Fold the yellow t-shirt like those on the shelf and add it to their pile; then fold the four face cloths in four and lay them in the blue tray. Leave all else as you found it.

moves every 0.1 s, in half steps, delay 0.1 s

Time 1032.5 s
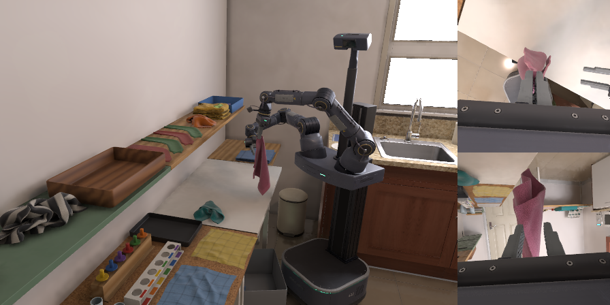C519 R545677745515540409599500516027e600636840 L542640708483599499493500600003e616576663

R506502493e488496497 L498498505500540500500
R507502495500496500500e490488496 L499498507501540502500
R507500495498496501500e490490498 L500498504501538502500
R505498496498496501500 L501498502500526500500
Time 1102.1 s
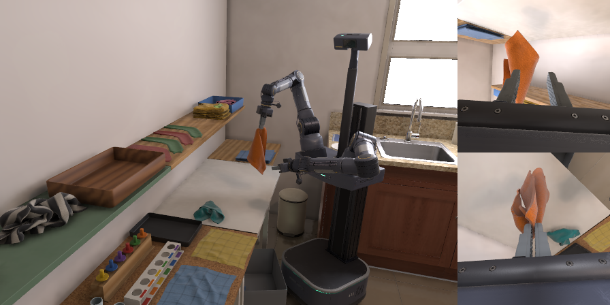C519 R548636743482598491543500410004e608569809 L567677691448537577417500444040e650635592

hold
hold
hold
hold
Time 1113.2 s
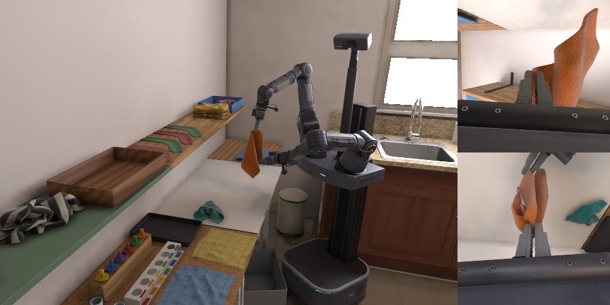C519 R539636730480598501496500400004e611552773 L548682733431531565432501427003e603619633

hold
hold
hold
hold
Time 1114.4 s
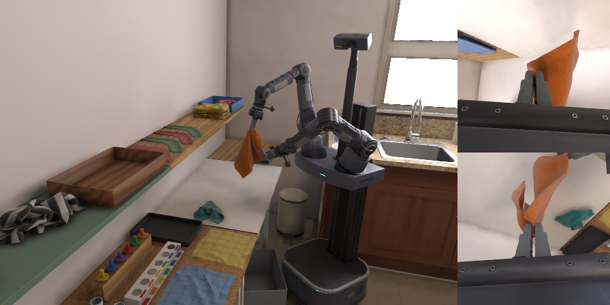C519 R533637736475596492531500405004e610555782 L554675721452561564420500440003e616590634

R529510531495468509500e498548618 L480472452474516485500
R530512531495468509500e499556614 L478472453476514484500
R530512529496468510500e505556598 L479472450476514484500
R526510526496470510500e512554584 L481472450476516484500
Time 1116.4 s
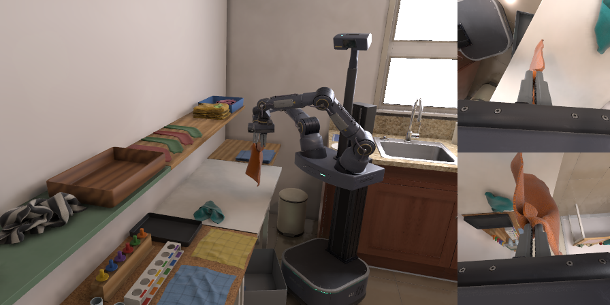C519 R541661739491571430599499486004e599618838 L548647698502600493401501483003e616575667

R503532486484468503500 L501476493481500497500
R504534485484470503500 L500476496482500499500
R507538480481482502500e484562498 L500474500
R509542470476492499500e496538500 L499474503496500500500
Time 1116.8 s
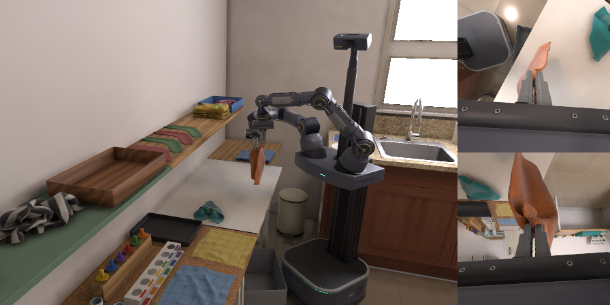C519 R541668734502559419600500503004e594634838 L547643699503599483401500483003e615576673

R507544466474498500500e500532500 L499474503
R506542469476500499510e497532497 L498474505
R506528482487500499506 L499478503
R503516497
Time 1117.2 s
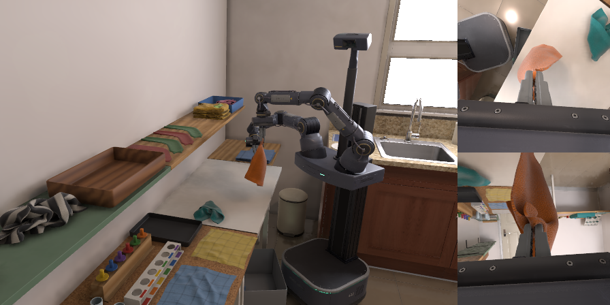C519 R542674728503546411600500503011e593641837 L547640700504598483401501483003e615577675

R502508506503500501500
R502500504503500501506
hold
hold
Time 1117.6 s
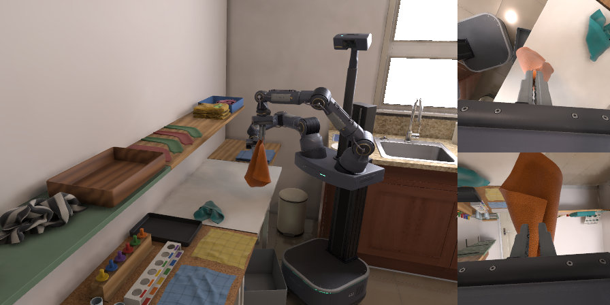C519 R542675729503547412600500503009e594641837 L547639699503598483401500483003e615577675

hold
hold
hold
R504498498500500500510
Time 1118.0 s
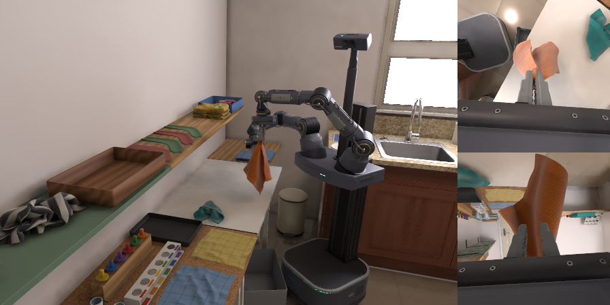C519 R542675729503547412600500503020e594641837 L547639700503598483401500483003e615577675

hold
R503498503
R503494527498504501500e524484509
R503488553496506502500e545462518
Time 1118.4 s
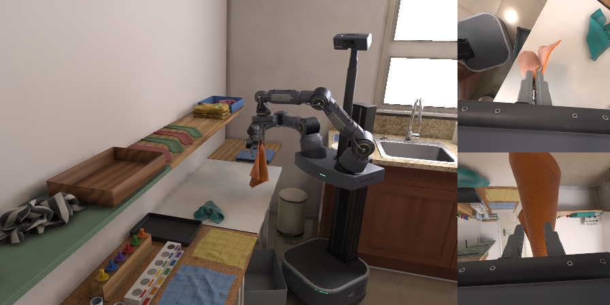C519 R542674732502546411600500502030e595640838 L546640700503598483401501483003e615577675

R506486569496508500500e557462521
R506486569496506500500e558480519
R506486569494506501500e556478513
R505486563494506501500e550480511
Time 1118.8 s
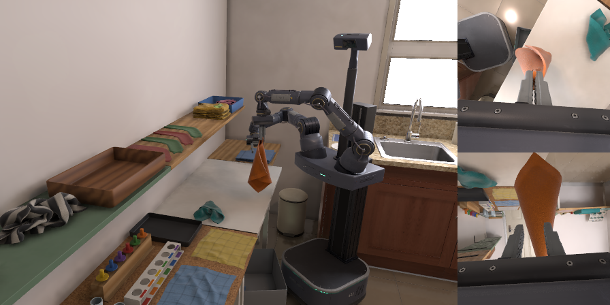C519 R543672745498543410600500498030e607633842 L547639700503598483401500483003e615576675

R505490541 Le500500504
hold
R502500499
hold
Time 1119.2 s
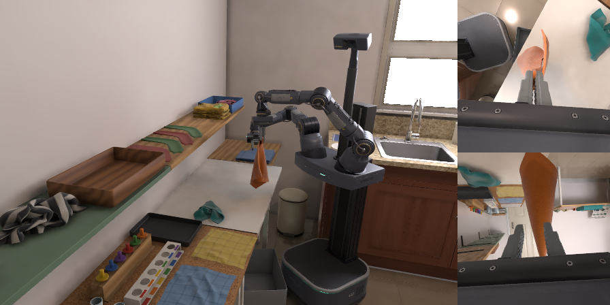C519 R543671750497542409600500496030e611632843 L547639700503598483401500483003e615576675

hold
hold
hold
hold
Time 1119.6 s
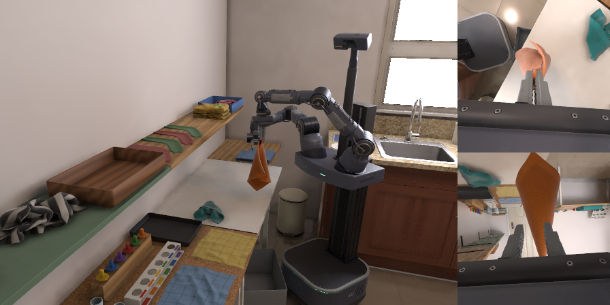C519 R543671750497542409600500496030e611632843 L547639700503598483401500483003e615576675

hold
hold
hold
hold
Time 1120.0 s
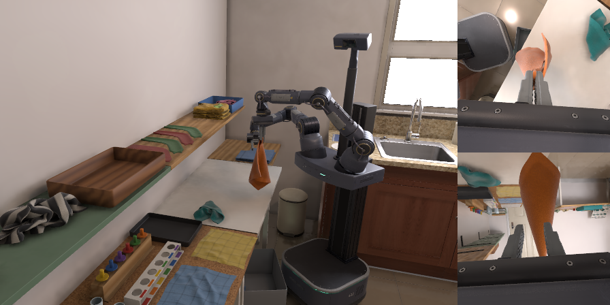C519 R543671750497542409600500496030e611632843 L547639700503598483401500483003e615576675

hold
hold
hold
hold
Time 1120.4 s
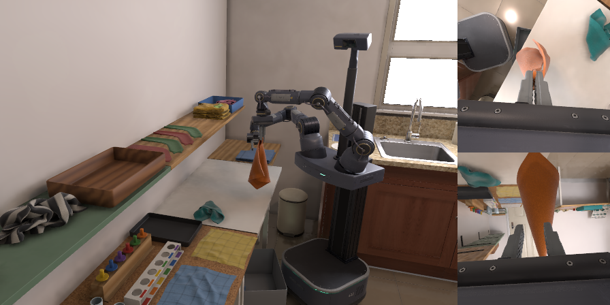C519 R543671750497542409600500496030e611632843 L547639700503598483401500483003e615576675

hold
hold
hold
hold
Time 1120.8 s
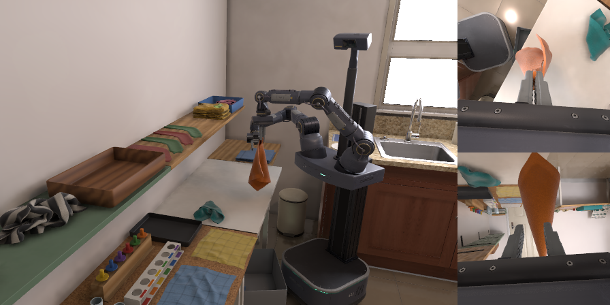C519 R543671750497542409600500496030e611632843 L547639700503598483401500483003e615576675

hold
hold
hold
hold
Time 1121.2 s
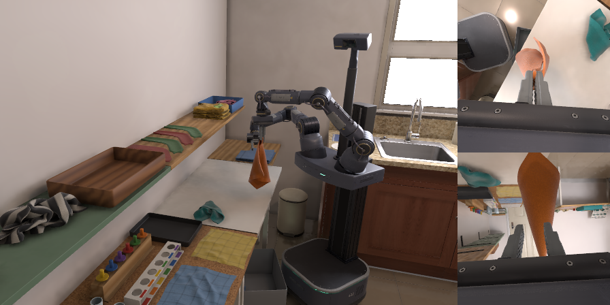C519 R543671750497542409600500496030e611632843 L547639700503598483401500483003e615576675

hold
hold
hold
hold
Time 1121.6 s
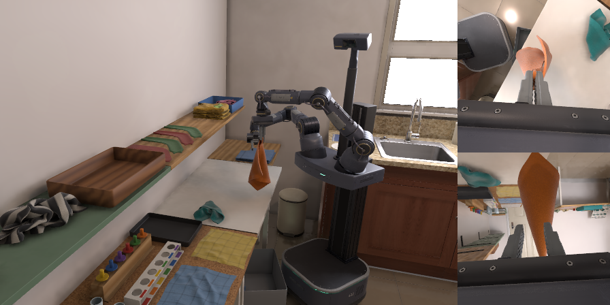C519 R543671750497542409600500496030e611632843 L547639700503598483401500483003e615576675

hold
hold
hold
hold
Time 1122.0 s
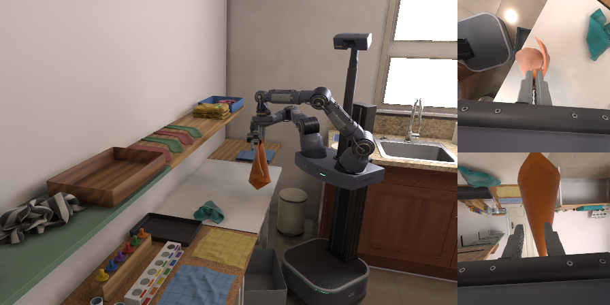C519 R543671750497542409600500496030e611632843 L547639700503598483401500483003e615576675

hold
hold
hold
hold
